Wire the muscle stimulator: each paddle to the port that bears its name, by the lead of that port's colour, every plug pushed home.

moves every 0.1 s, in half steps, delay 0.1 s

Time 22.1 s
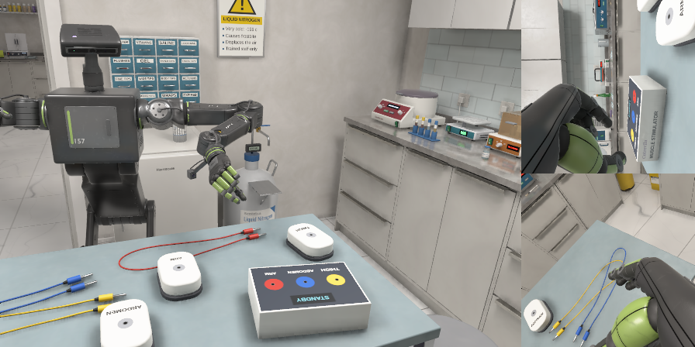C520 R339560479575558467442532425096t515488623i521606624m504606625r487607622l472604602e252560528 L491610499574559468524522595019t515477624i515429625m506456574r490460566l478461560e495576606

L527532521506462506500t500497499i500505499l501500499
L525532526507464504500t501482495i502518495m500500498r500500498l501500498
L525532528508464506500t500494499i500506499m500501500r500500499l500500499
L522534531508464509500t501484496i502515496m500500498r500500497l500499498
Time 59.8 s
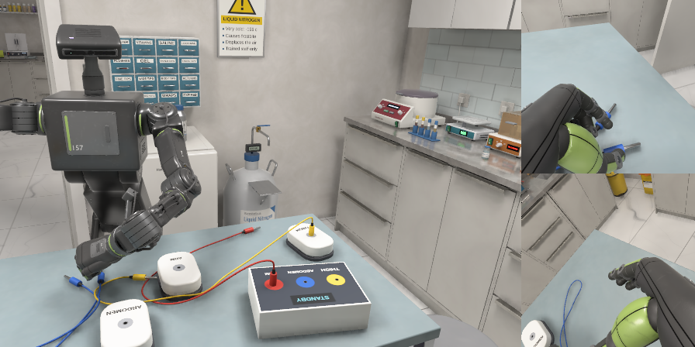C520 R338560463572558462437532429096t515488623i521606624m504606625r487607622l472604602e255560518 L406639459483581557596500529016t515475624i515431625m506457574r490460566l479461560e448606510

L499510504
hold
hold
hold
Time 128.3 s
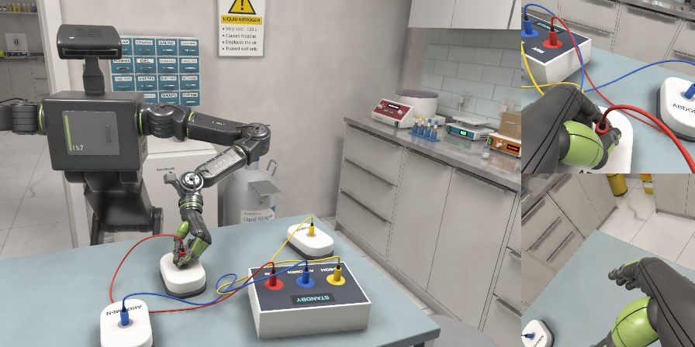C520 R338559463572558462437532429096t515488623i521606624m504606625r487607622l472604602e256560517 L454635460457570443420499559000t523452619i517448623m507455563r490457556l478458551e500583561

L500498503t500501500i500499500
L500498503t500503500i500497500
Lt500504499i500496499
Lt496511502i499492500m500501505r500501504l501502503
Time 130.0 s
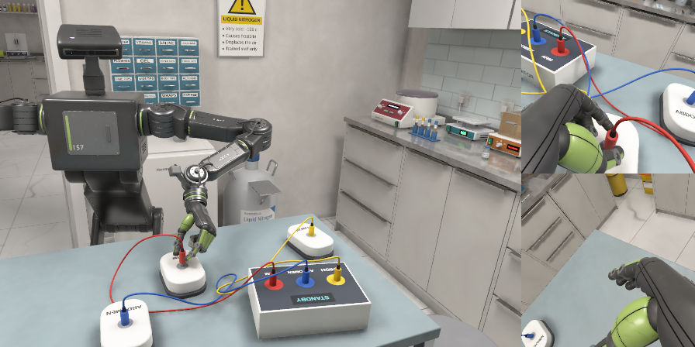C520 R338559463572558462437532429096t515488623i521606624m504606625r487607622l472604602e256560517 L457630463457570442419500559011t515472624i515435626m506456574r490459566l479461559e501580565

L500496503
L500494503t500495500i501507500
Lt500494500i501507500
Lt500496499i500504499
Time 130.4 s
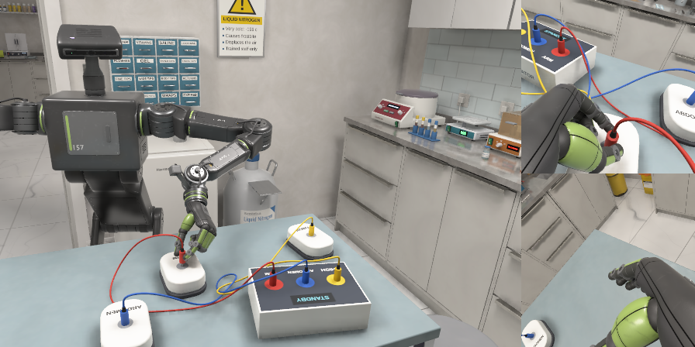C520 R338559463572558462437532429096t515488623i521606624m504606625r487607622l472604602e256560517 L457630463457570442419499559005t515468625i516440626m506456574r490459566l478461559e502580565

Lt501491497i501509496m500501499r500500499l501500499
Lt501486495i502514494m500500497r500500497l501499497
Lt502484495i503515494
Lm500500497r500500497
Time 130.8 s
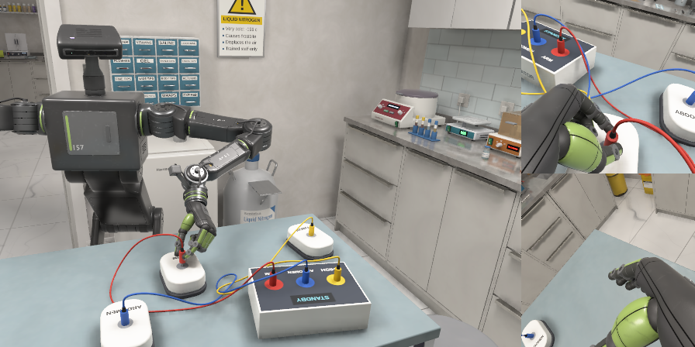C520 R338559463572558462437532429096t515488623i521606624m504606625r487607622l472604602e256560517 L457630463457570442419499559003t515467624i516442625m506456571r490459564l479460557e502580565

Lt502481493i503519492m500500497r500500497l500500498
L499498504t504469486i506530485m500500497l500500498
L499500504t506459478i509539476m500500497r500500497l500499498
L500502506m500500497r500500497l501499498
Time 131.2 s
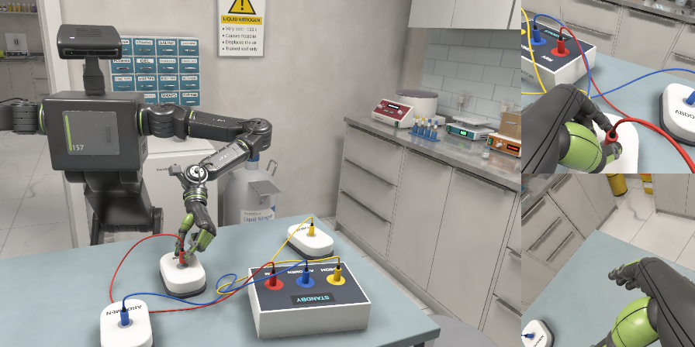C520 R338559463572558462437532429096t515488623i521606624m504606625r487607622l472604602e256560517 L457630463457570442419500559002t515466624i516442625m506456569r490460561l479460555e502580565

L500506506i509539475m500500497l501499498
L501514504m500500497r500499497l500499498
L501522504i509540475m500500497l500499498
L501528504
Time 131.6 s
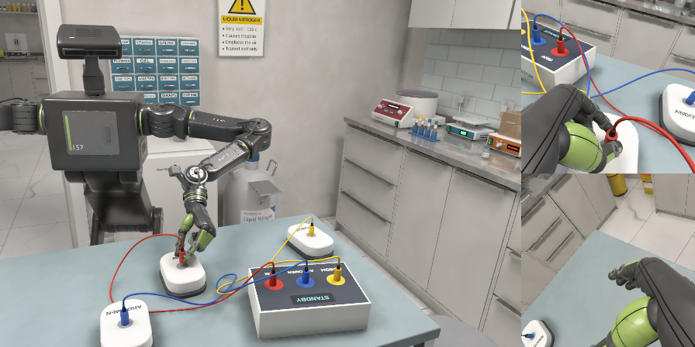C520 R338559464572558462437532429096t515488623i521606624m504606625r487607622l472604602e256560517 L457631463457569441420501559001t517465624i516442625m507456565r490459558l478459552e501581565

L501536504
L500540506m500499499r500499499l500500499
L503538509
L508522509i507532479
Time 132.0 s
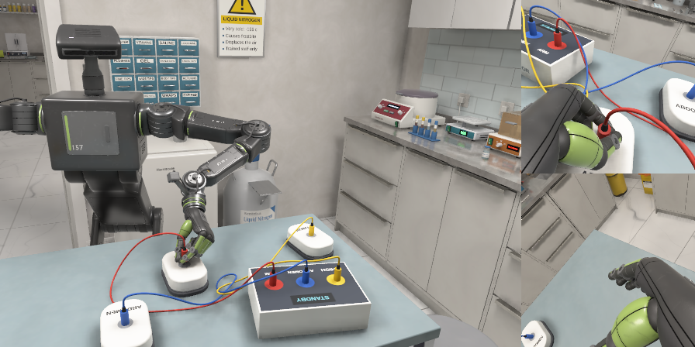C520 R338560463572558462437532429096t515488623i521606624m504606625r487607622l472604602e256560518 L456635462457569442420500560000t522455621i517450623m507455563r490458557l478458551e501582563

L508514509t497471483r500499499
L508510509
L507508507
L508498506i507533478
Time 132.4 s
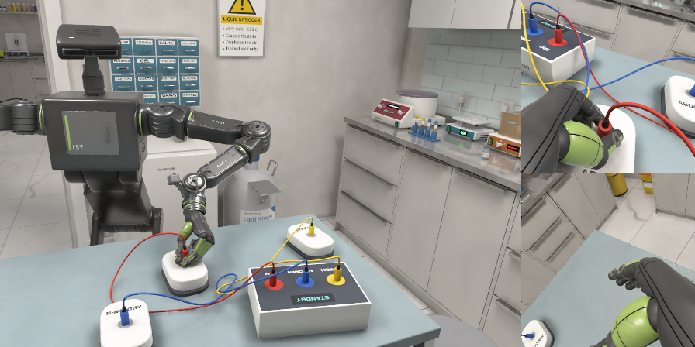C520 R338559463572558462437532429096t515488623i521606624m504606625r487607622l472604602e256560517 L456636463457569442420500560000t524454620i517450623m507455563r490457556l478458551e501582563

L507490504
L508484503
L506482503t497470482
L504484504
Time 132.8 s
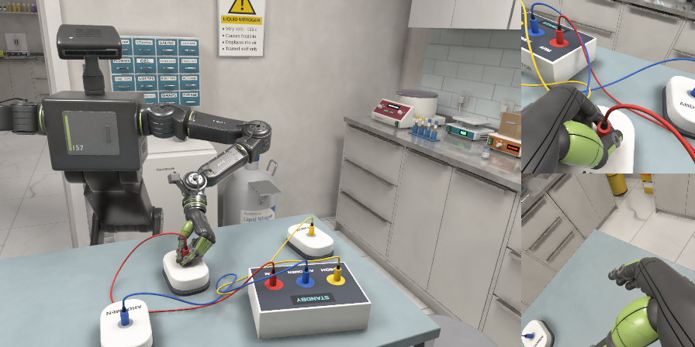C520 R338560463572558462437532429096t515488623i521606624m504606625r487607622l472604602e256560517 L456635463457570443420499559000t523455621i517450624m507455563r490457556l478458551e501582564

hold
Li508534477
hold
Lt497478488i506527484
L501494501t499492497i502510496
L500498503t500501500i500499500
L500498503t500503500i500497500
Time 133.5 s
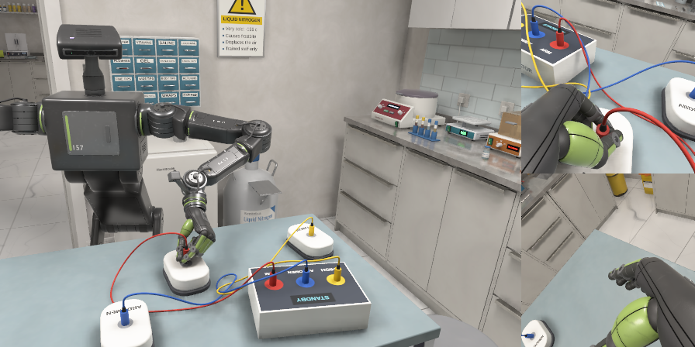C520 R338559463572558462437532429096t515488623i521606624m504606625r487607622l472604602e256560517 L456634463457570442419500559000t523455621i517449624m507455563r490457556l478458551e501582564

Lt500504499i499496499
Lt496511501i499490500m500502503r500502504l500501504
Lt494512503i499490501m500501503r500501504l500501503
L501496504t493511503i499491501m500501507r500502507l501502506
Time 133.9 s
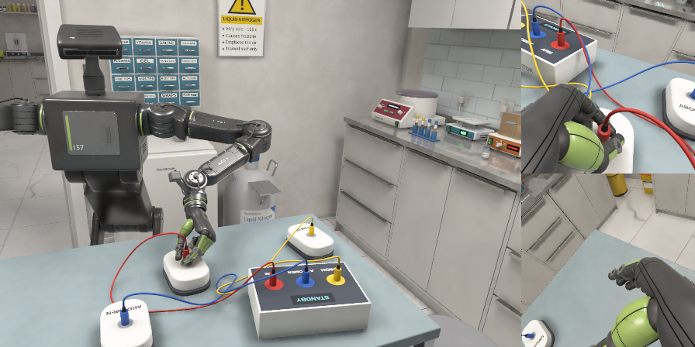C520 R338559463572558462437532429096t515488623i521606624m504606625r487607622l472604602e256560517 L457634463457570442419500559002t521465622i516439624m507456565r490459559l478459553e501582564

L503494506i499496501m500500504l500501503
L506486509t497503501i499498501r500500504
L507480513t498502501m500500502r500500502l500500502
L508472514r500500502
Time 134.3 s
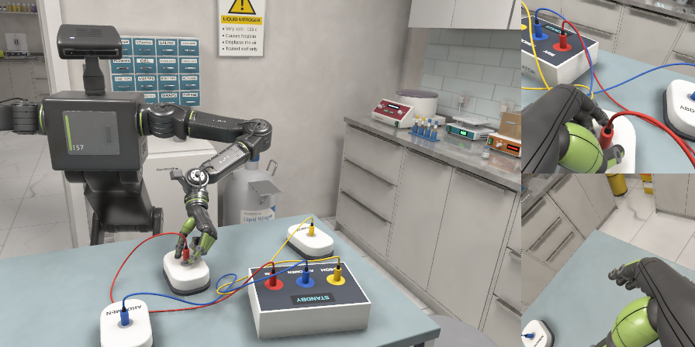C520 R338559463572558462437532429096t515488623i521606624m504606625r487607622l472604602e256560517 L458633464457570442419500559011t516471624i515434626m507456569r490459564l478460556e502581565

L507466510m500500502
L504468507m499500502r500500502l500500502
L501476504m499500502
L500486503m500500502
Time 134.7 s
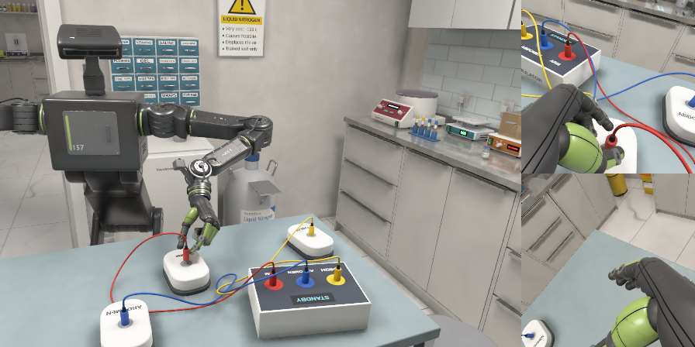C520 R338559463572558462437532429096t515488623i521606624m504606625r487607622l472604602e256560517 L459627466457570442419500559012t515472625i515434626m506457571r490459566l478461559e502579569

Lm500500502l501500501
L499496501m500500502
hold
Lt500494500i501507500
hold
Lt500494500i501507500
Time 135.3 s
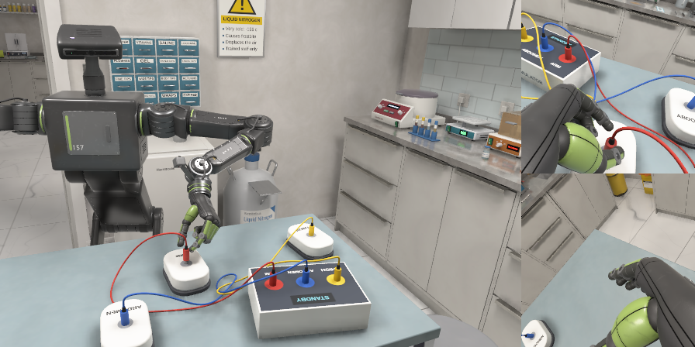C520 R338559463572558462437532429096t515488623i521606624m504606625r487607622l472604602e256560517 L459626466457570442419500559010t515471625i515435626m506457574r490459566l479461560e502578570

Lt500494500i500505500
Lt500497499i500504499
Lt501491497i502510497m500500498r500500498l500500498
Lt500498500i500501500m500499500r500501500l500501500
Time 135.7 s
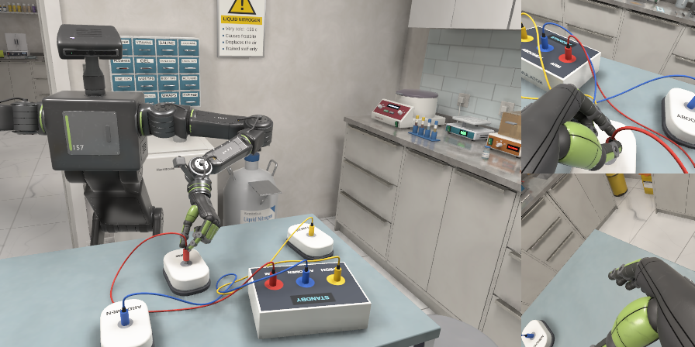C520 R338559463572558462437532429096t515488623i521606624m504606625r487607622l472604602e256560517 L459626466457570442419500559000t515464625i516443626m506457574r490459566l479461560e502578570

Lt500499500i500501500
L499498501t500492497i501508497m500500499r500500499l500500499
L499502501t501485495i502515494m500500497r500500497l501500497
L499506501t501488496i502512496
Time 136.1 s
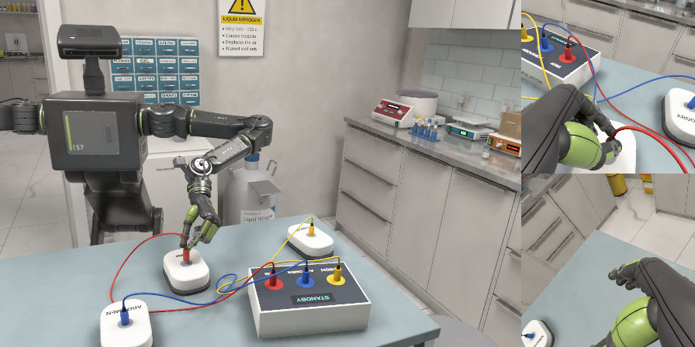C520 R338559463572558462437532429096t515488623i521606624m504606625r487607622l472604602e256560517 L459626466457570442419500559000t515463624i516445625m506456574r490460566l479461559e502578570

L499514504t501488496i502512496m500500497r500500497l501500497
L499524504m500500497r500500497
L500532503t500490497i502510496m500500497l500500498
L501536501t498492498i501509497m500500497r500500497l500500498
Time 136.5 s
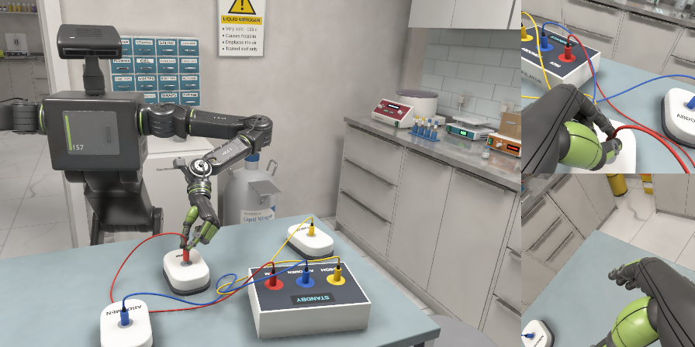C520 R338559463572558462437532429096t515488623i521606624m504606625r487607622l472604602e256560517 L459627466457569441420500559000t517462624i516446625m506456570r491460562l479461556e502579570

L501536504t498493498i501507498m500500497l500500498
L500534506m500500497r499499497l500499498
L499520504t498493498i501506498m500500497
L497518506t497494498i500504498m500500499
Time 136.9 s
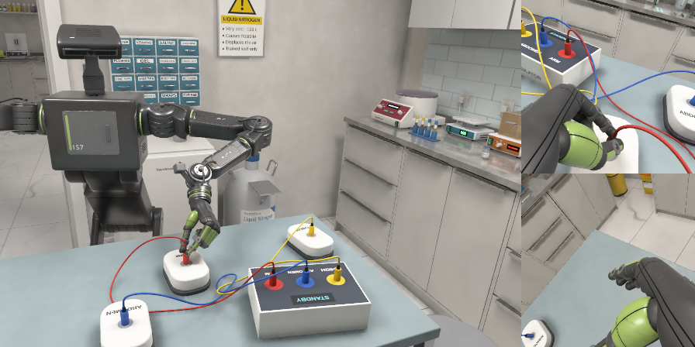C520 R338559463572558462437532429096t515488623i521606624m504606625r487607622l472604602e256560517 L459630466457569441420501559000t518463625i517446625m506456566r491460559l479461553e502579569

Lt497495499i500503499m500500501r500498501l500499501
L497520503t497496499m500500503r500499502l500500502
L499520501t497494498i500505498m500500503
L501522501
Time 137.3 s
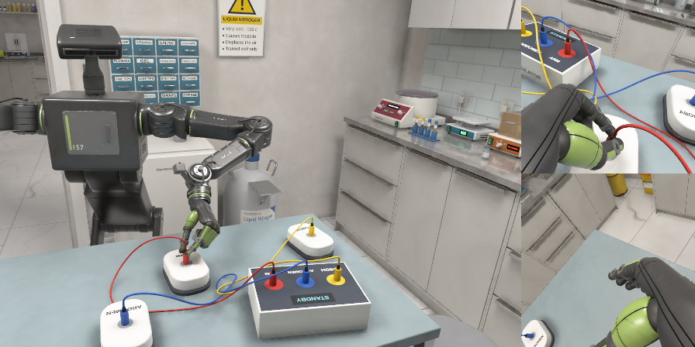C520 R338559464572558462437532429096t515488623i521606624m504606625r487607622l472604602e256560517 L459630466457569441419501559000t518463625i517446625m506456566r490459559l478460553e502580569

L500528503t497495499i500504499
L500532506t497493498i500505499
L500532506t497489496i501509497m500500499
L499530504t497488496i501511496m500500498r500499498l500499498
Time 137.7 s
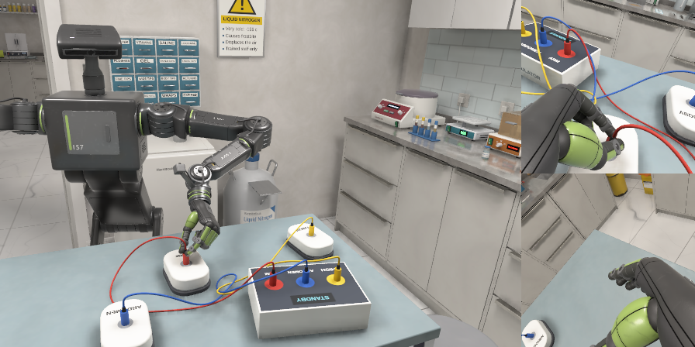C520 R338559464572558462437532429096t515488623i521606624m504606625r487607622l472604602e256560517 L459630466457568441420501559000t519463625i517446625m506456568r490459560l478460554e502580569

L500522503t497491497i501508497m500500497r500499497
L499510504t497492498i501506498
L499506504
L500504503t497493498i500506498
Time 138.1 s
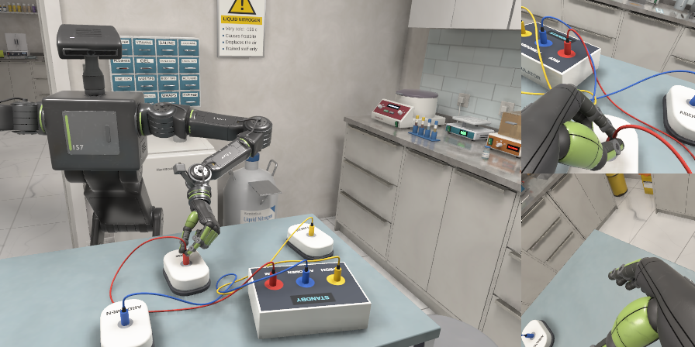C520 R338559463572558462437532429096t515488623i521606624m504606625r487607622l472604602e256560517 L459630466457569441419501559000t519463625i517446625m506456565r490458558l478459553e502580569

Lt497494498i500505498r500500501
Lt497495498i500504499m500500502l501500501
Li500503499m500500503r500501502l501501502
Lt498496499m500500503r500501503
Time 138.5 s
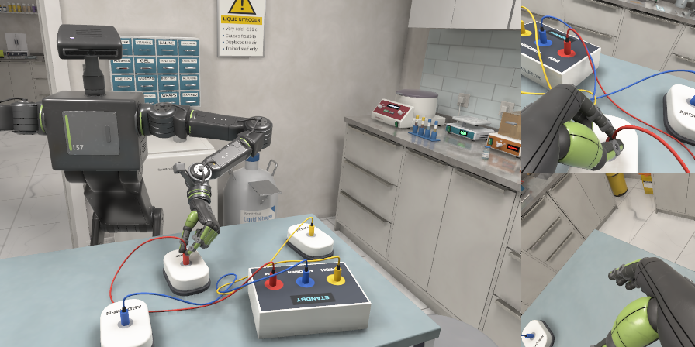C520 R338559463572558462437532429096t515488623i521606624m504606625r487607622l472604602e256560517 L459630466457569442419500559000t518464625i517446625m506456566r490458558l478459553e502580569

L500504506i500503499m500500502r500500502
L500500503t498499500i500499500m500500502r500500502l500500502
L499498501t497506499i499492500m500501504r500500502l500501503
L497498503t498510500i499487500m500501504l501502503
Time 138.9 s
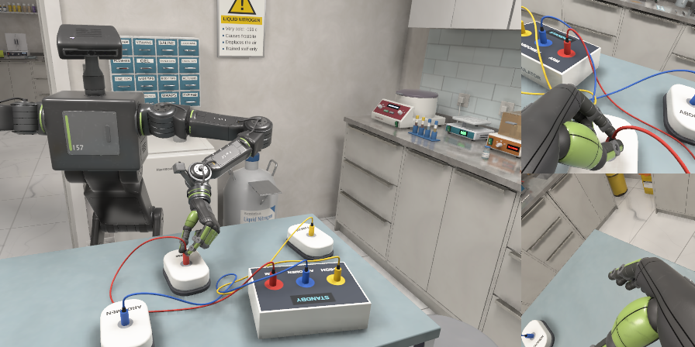C520 R338559463572558462437532429096t515488623i521606624m504606625r487607622l472604602e256560517 L459629466457569442420500559000t517464625i516445625m506456569r490459561l479460555e502579569

L499496504t498511500i499486500m500501504r500500502l501501503
L500488508t499507500i499491500m500500502r500500502l500500502
L507478516m500499502
L515466524r500500502l500500501
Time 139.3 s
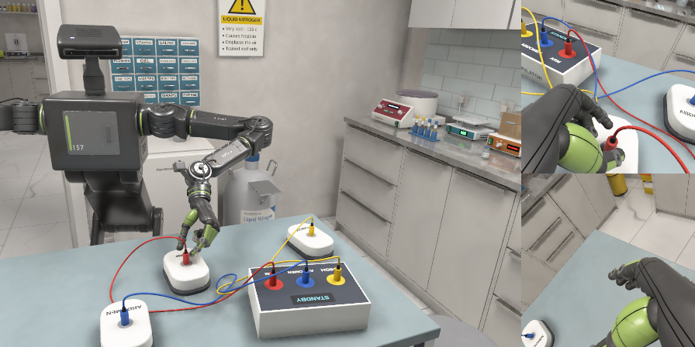C520 R338559463572558462437532429096t515488623i521606624m504606625r487607622l472604602e256560517 L459628467457570443419499559016t515475624i515431625m506457573r490459564l479461559e502579569

L522454534i500501500m500500501
L528442543i500501500r500501501
L532434547r500501501
L531434545
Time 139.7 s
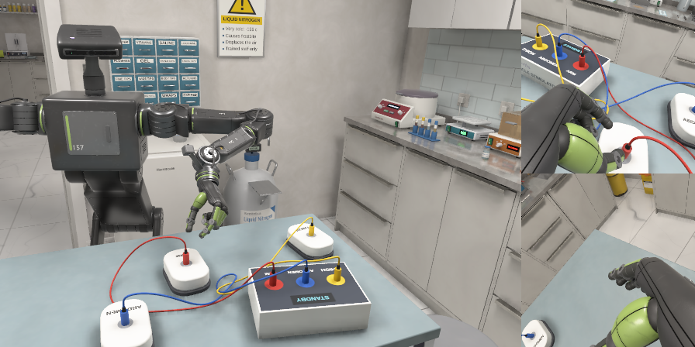C520 R338559463572558462437532429096t515488623i521606624m504606625r487607622l472604602e256560517 L465618474457570442419500559016t515475624i515431625m506457574r490459565l479461559e503575580

L528440543e492488566
L524450536
L520462528
L511472520
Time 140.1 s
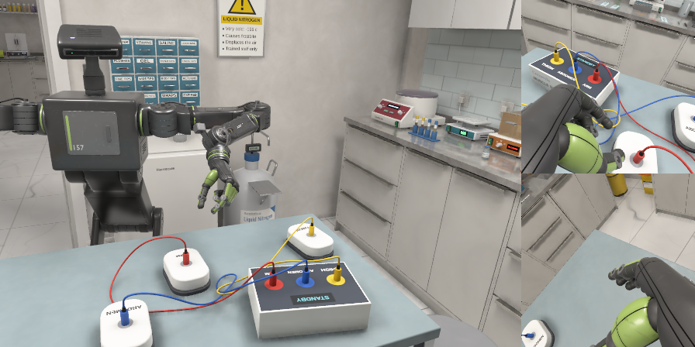C520 R338559463572558462437532429096t515488623i521606624m504606625r487607622l472604602e256560517 L471606482457570442419500559016t515475624i515432625m506457574r490460566l479461559e501571594

L507482513
L503490506
hold
hold
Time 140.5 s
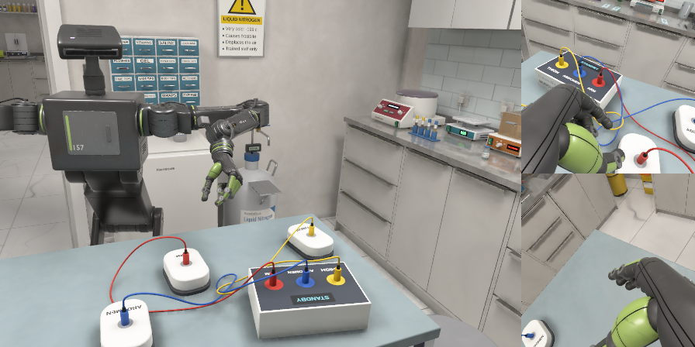C520 R338559463572558462437532429096t515488623i521606624m504606625r487607622l472604602e256560517 L473603485457570442419500559016t515475624i515432625m506457574r490460566l479461559e500570599

L499498501
hold
hold
hold
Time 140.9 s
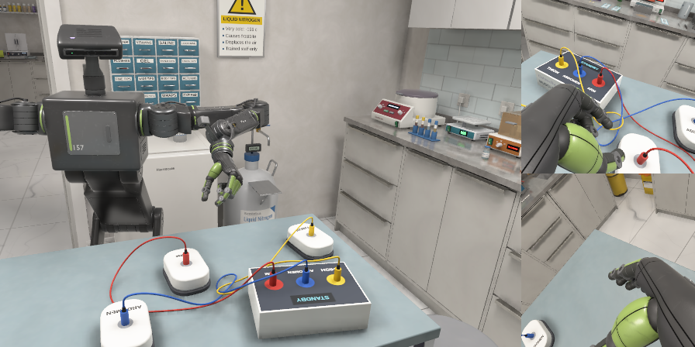C520 R338559463572558462437532429096t515488623i521606624m504606625r487607622l472604602e256560517 L473603485457570442419500559016t515475624i515432625m506457574r490460566l479461559e500570599

hold
hold
hold
hold
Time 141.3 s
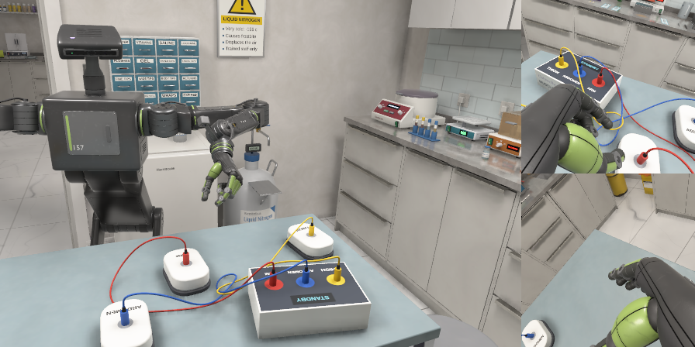C520 R338559463572558462437532429096t515488623i521606624m504606625r487607622l472604602e256560517 L473603485457570442419500559016t515475624i515432625m506457574r490460566l479461559e500570599

done
